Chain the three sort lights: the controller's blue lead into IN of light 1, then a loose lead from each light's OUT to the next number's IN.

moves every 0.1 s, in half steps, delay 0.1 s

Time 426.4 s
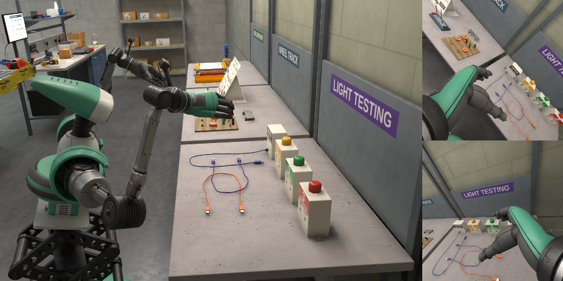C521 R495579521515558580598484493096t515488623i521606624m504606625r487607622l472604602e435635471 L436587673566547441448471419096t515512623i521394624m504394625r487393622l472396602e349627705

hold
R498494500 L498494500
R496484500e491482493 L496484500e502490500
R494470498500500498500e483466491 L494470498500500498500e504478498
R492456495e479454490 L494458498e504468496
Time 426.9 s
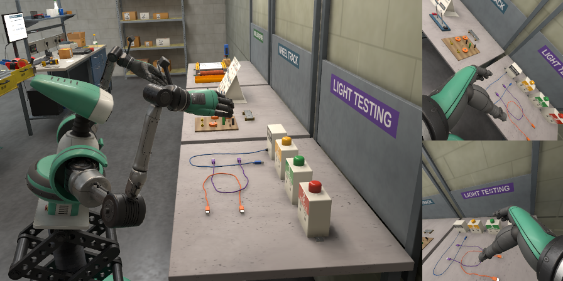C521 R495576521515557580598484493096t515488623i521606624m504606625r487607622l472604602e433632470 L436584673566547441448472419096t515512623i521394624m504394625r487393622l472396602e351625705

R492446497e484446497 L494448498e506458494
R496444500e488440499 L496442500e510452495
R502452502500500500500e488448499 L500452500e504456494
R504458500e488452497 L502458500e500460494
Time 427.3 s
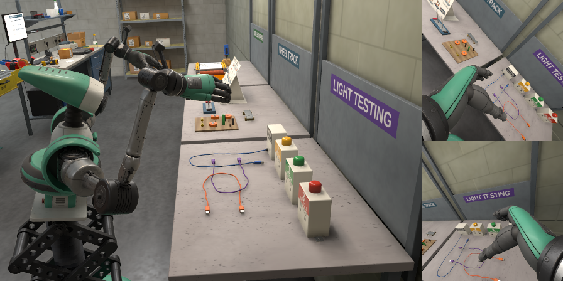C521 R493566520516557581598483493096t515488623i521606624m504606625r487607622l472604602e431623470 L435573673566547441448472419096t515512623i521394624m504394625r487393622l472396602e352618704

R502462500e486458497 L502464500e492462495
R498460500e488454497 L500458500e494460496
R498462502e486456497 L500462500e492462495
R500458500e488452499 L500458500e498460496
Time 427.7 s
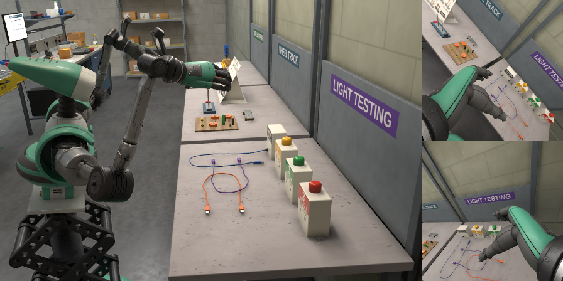C521 R493557521516557581598483493096t515488623i521606624m504606625r487607622l472604602e428611470 L435564673566547441448472419096t515512623i521394624m504394625r487393622l472396602e352608703

R502456500e488450499 L502456500e496456494
R502454500e490448499 L502452500e498454494
R502454500e490448499 L502454500e500456494
R502454500e490448499 L500454500e500456494
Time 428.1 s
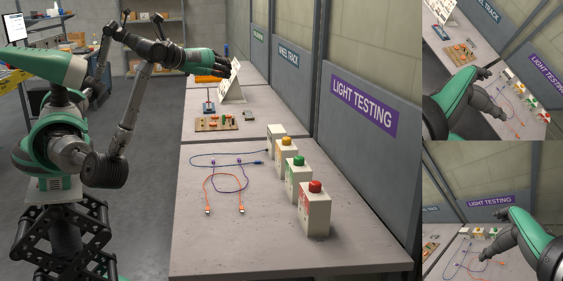C521 R494548521515557581598483493096t515488623i521606624m504606625r487607622l472604602e427603469 L435556673566547441448472419096t515512623i521394624m504394625r487393622l472396602e351600702

R502456502e490448499 L502456500e500456494
R504454502e492448499 L502454500e502456494
R504458500e494450500 L504456500e504460494
R502464500500500502500e494456500 L504464502e504466494
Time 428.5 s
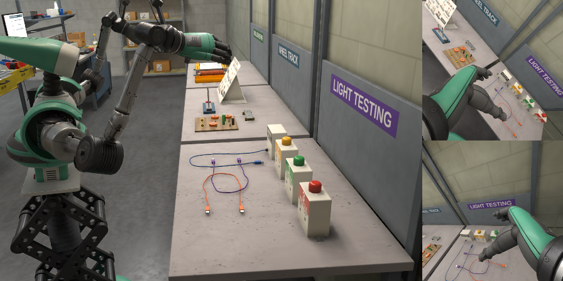C521 R494538521516557581598483493096t515488623i521606624m504606625r487607622l472604602e424590469 L436545673566547441448472419096t515512623i521394624m504394625r487393622l472396602e352589700

R502474502e487462493 L504474502e496470496
R504484502e489474493 L502484500
Re494488496 L500496500500500502500
L500502500
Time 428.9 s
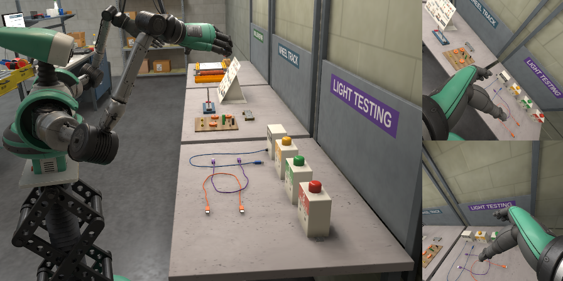C521 R495534521515557581598484493096t515488623i521606624m504606625r487607622l472604602e422584468 L436542673566547442448472419096t515512623i521394624m504394625r487393622l472396602e351585700

hold
hold
hold
B501500499
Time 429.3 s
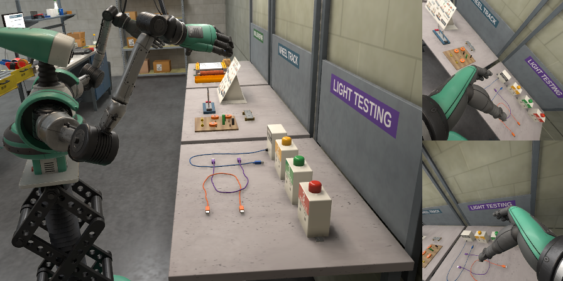C521 R495534521515557581598484493096t515488623i521606624m504606625r487607622l472604602e423584468 L437542673565548441449471419096t515512623i521394624m504394625r487393622l472396602e352585700

B505499496
B512497491
B519495485
L510502501500500500500 B526493479
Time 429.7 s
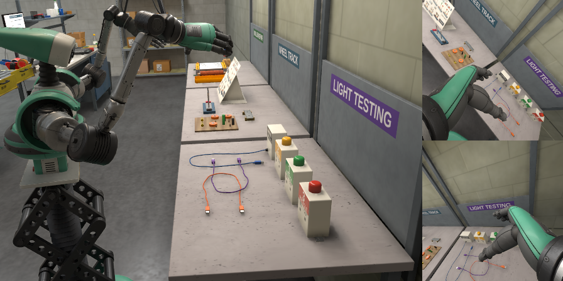C521 R496533519517557580598483492096t515488623i521606624m504606625r487607622l472604602e424584468 L440542672565547440447472420096t515512623i521394624m504394625r487393622l472396602e356585700

L510502499 B532491475
L506500498 B536490471
B539489469
B541488467
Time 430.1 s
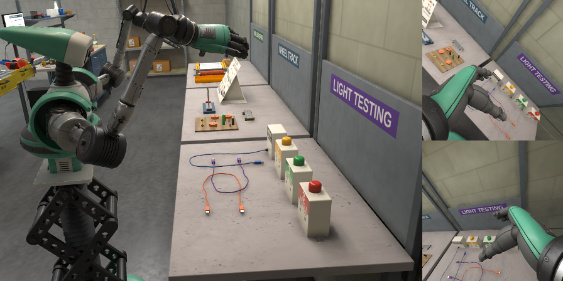C521 R507534508522557579597484484096t515488623i521606624m504606625r487607622l472604602e429584463 L462542666560547436441472424096t515512623i521394624m504394625r487393622l472396602e377585700

B542488467
B541488467
B539489468
B536490470
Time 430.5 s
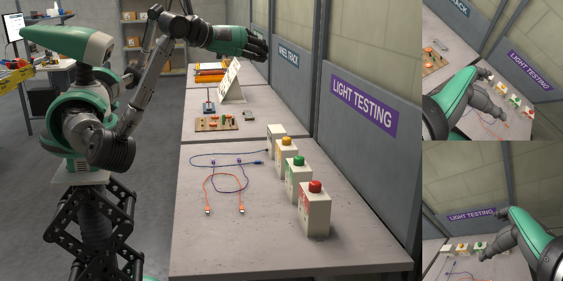C521 R519534492531557576595484474096t515488623i521606624m504606625r487607622l472604602e437584455 L492542653553547430434472431096t515512623i521394624m504394625r487393622l472396602e414585695

B532492474
B527493479
B520495484
B513496490
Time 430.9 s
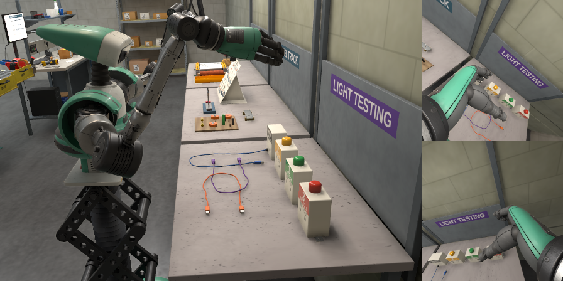C521 R525534483535557574593484468096t515488623i521606624m504606625r487607622l472604602e441584451 L508542645549548427430472435096t515512623i521394624m504394625r487393622l472396602e430585692

B506498495
hold
hold
hold
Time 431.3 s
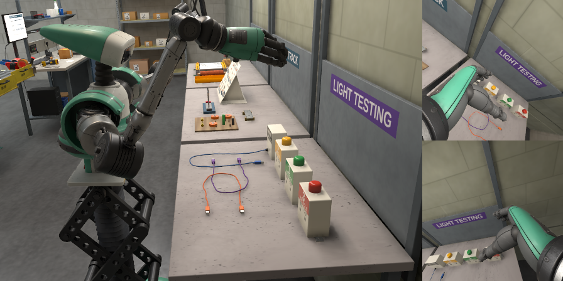C521 R526534480536557574593484467096t515488623i521606624m504606625r487607622l472604602e442584449 L511542643548547426429472436096t515512623i521394624m504394625r487393622l472396602e436585691

hold
hold
hold
hold
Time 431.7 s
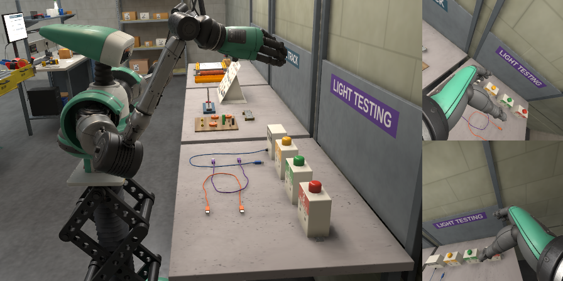C521 R526534480536557574593484467096t515488623i521606624m504606625r487607622l472604602e442584449 L511542643548547426429472436096t515512623i521394624m504394625r487393622l472396602e436585691

hold
hold
hold
hold
Li498500500m500512501r500507501l500501500
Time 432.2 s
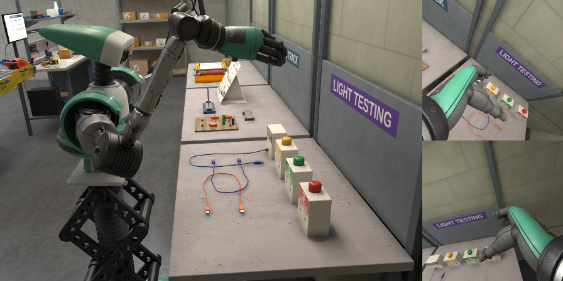C521 R526534480536557574593484467096t515488623i521606624m504606625r487607622l472604602e442584449 L510542643548547426429472436096t515512623i521394624m504394625r487393622l472396602e436585691

Li496500500m500543488r500533498l502518507
Li495500500m501558464r502561474l505549500
Lm502541455r502553453l507561474
Li498500500m502518467r504528453l505542452
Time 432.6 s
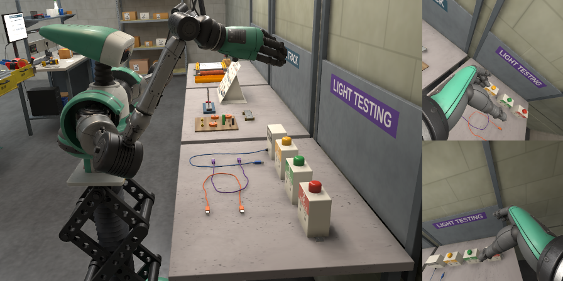C521 R526534480536557574593484467096t515488623i521606624m504606625r487607622l472604602e442584449 L510542643548547426429472436080t515512623i517394624m505439611r486433616l474420609e436585691

Lm501504487l503514463
Lm500502493r500501492l500500482
Lr500500498l500499496
L504506500502504502500t500495501i500505501m500500497r500499496l500499497
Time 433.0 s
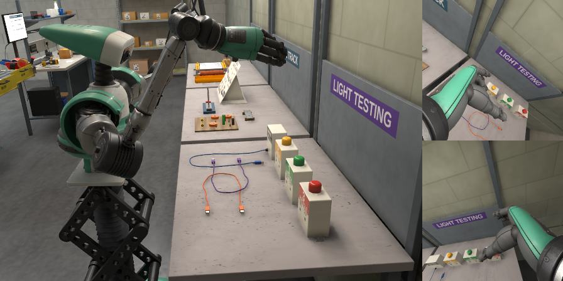C521 R526534480536557574593484467096t515488623i521606624m504606625r487607622l472604602e442584449 L510542643548547426429472436072t515512623i515395624m506456577r490461570l478462563e436585691

L514518501507514507500t500490502i500510502
L526536500515526509500t500488501i500512501
L538554499523538514500t500487500i500513500
L544566498527544516500t500490500i500511500
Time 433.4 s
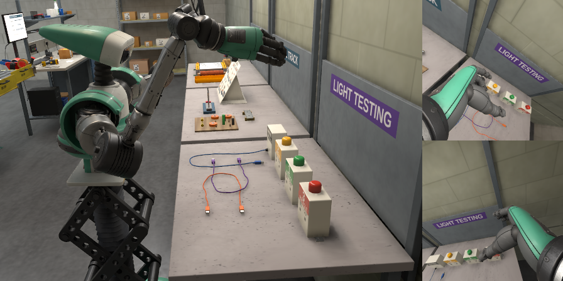C521 R526534480536557574593484467096t515488623i521606624m504606625r487607622l472604602e442584449 L513547643536555425422473443054t515501625i515407626m506457574r490460566l478461560e439586689

L544570498531548515500t500489500i500512500
L543572495531548511500t500488500i500512500
L539572495533548509500t500490500i500512500
L537574495534548507500t500491500i500505500
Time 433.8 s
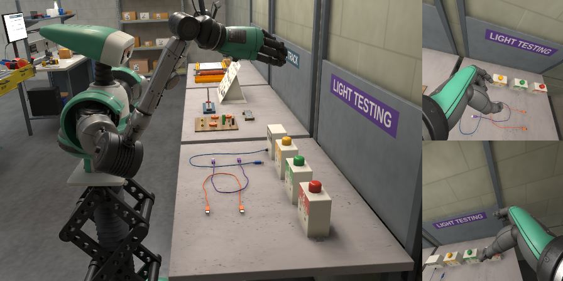C521 R526534480536557574593484467096t515488623i521606624m504606625r487607622l472604602e442584449 L521561643508571430411474463034t515488625i515421626m506457574r490460566l478461560e445588686

L535574495534548503500t500497500
L533576493534548499500t500493499i500510498m500500499r500500499l501500499
L529576492534546497500t500500499i500502500m500500499r500500501l501500500
L527578492535546495500t500495499i500505499r500499500
